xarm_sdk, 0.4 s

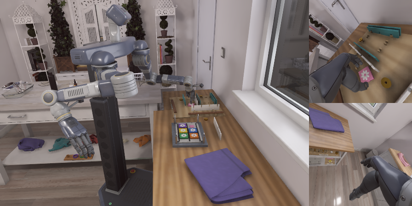R 140 -526 254, 0 0 -100, 96 -27 0, 96, tips 15 -12 123, 21 106 124, 4 106 125, -13 107 122, -28 104 102. L 365 543 52, 0 0 -100, 7 -100 0, 58, tips 15 -10 124, 24 -83 125, 6 -83 125, -10 -40 66, -21 -39 60. Base. Camera 716 -1077 755, -36 84 -40, 93 37 -5
right.set_servo_cartesian([139.7, -526.1, 254.3, 180.0, -0.1, 74.5])
right.set_gripper_position(850)
right.move_thumb(15.0, -12.0, 123.1)
right.move_index(21.1, 105.7, 124.2)
right.move_middle(4.0, 106.3, 125.3)
right.move_ring(-12.5, 106.7, 121.6)
right.move_little(-28.1, 104.4, 102.2)
left.set_servo_cartesian([364.7, 543.4, 52.4, 179.9, -0.2, 4.1])
left.set_gripper_position(517)
left.move_thumb(14.9, -9.9, 124.2)
left.move_index(24.2, -83.3, 125.3)
left.move_middle(6.4, -83.3, 125.0)
left.move_ring(-9.9, -39.9, 65.9)
left.move_little(-21.3, -39.2, 59.6)
base.move(0.0, 0.0, 0.0)

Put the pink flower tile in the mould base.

left.set_servo_cartesian([365.1, 543.1, 30.9, 180.1, 0.3, 4.1])
left.set_gripper_position(548)
left.move_thumb(14.9, -8.0, 124.3)
left.move_index(24.2, -85.2, 125.3)
left.move_middle(6.4, -85.3, 125.0)
left.move_ring(-9.9, -40.7, 65.1)
left.move_little(-21.1, -39.2, 59.7)
base.move(0.0, -0.1, 0.0)
